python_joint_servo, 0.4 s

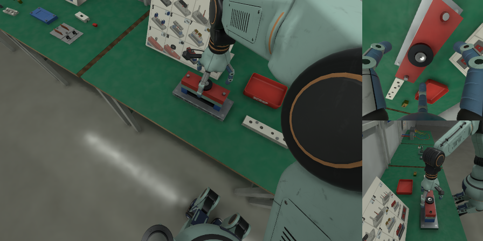R joints -48 31 77 -8 65 41, 372 425 926, -1 1 -100, 99 17 -1, 124, tips 0 -70 147, 60 35 147, -60 35 147. Torso joints 180. Base. Camera 22 250 1406, 30 27 -91, 67 -74 0
arm.servo_j([-0.843, 0.546, 1.346, -0.139, 1.130, 0.721])
arm.gripper.move(0.124)
arm.move_thumb(0.000, -0.070, 0.147)
arm.move_index(0.060, 0.035, 0.147)
arm.move_middle(-0.060, 0.035, 0.147)
torso.move(0.180)
base.move(0.000, 0.000, 0.000)

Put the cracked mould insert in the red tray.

arm.servo_j([-0.700, 0.442, 1.447, -0.119, 1.117, 0.572])
arm.gripper.move(0.095)
arm.move_thumb(0.000, -0.060, 0.147)
arm.move_index(0.045, 0.026, 0.147)
arm.move_middle(-0.044, 0.025, 0.147)
